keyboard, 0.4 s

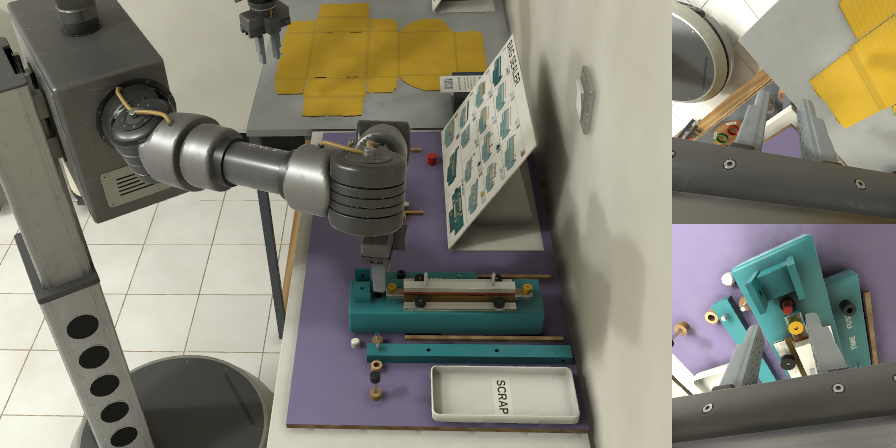R 25 1043 1067, 0 100 0, 21 0 98, 42. L -216 988 1783, 0 100 0, 82 0 57, 28. Base. Camera 1973, -4 65 76, 100 6 0

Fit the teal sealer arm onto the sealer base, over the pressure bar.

R> d30 r19 s34 e42
